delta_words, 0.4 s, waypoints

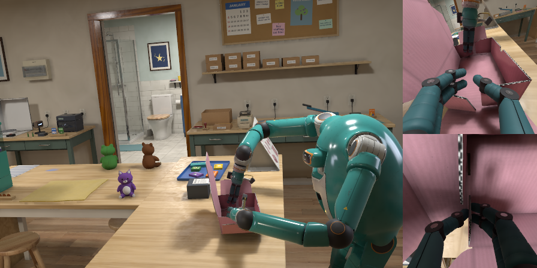R 86 685 1697, -30 95 0, 0 0 -100, 0, tips 0 -8 145, 12 8 146, -12 6 147. L 100 651 1469, -5 31 95, 96 27 -3, 11, tips 0 14 145, 12 -15 147, -12 -12 146. Base. Camera 732, -2 21 98, 100 8 0

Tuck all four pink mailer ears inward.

R down 4 tipright 1t500510496i500487493m500491496 L down 8 tipaway 0 open 9t500507502i500500500m500496501 B500500500
